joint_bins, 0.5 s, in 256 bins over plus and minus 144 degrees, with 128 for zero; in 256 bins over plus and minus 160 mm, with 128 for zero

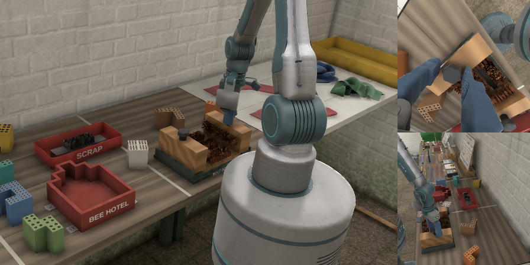R joints 25 22 132 1 26 -60, 386 -164 125, 0 1 -100, -56 83 0, 48. Torso joints 247. Base. Camera -560 900 843, 62 -62 -48, -66 -75 11

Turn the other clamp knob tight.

130 128 128 128 128 86 71 128 128 128 128
